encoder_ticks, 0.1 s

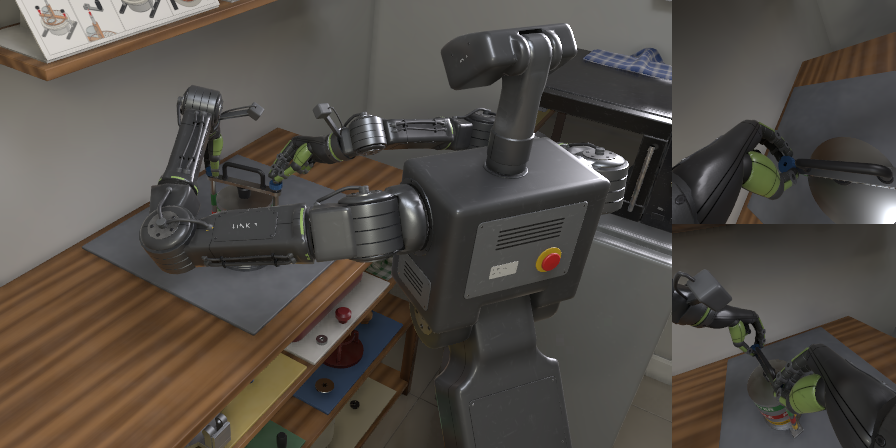R joints 80 -1 -80 100 33 -71 121, 434 243 234, 2 72 -70, 100 -2 1, 0, tips 16 41 124, 24 50 125, 6 46 122, -10 42 61, -21 41 55. L joints 61 63 -41 98 68 -78 17, 535 355 215, 0 0 -100, -99 16 0, 17, tips 20 -31 123, 24 -62 125, 6 -64 125, -10 -40 62, -21 -40 56. Torso joints 441. Base. Camera -716 611 933, 76 -33 -56, -37 -93 5
2953,2036,1133,3190,2425,1244,3419,0,16,41,124,24,50,125,6,46,122,-10,42,61,-21,41,55,2744,2759,1578,3167,2824,1156,2246,17,20,-31,123,24,-62,125,6,-64,125,-10,-40,62,-21,-40,56,441,0,0,2048

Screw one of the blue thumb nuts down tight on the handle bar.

2948,2036,1126,3187,2423,1245,3419,0,17,44,122,23,48,124,6,49,124,-10,42,61,-21,41,55,2745,2757,1588,3131,2889,1169,2113,1,18,-62,109,21,-45,118,6,-48,118,-10,-40,59,-20,-40,54,441,0,0,2048
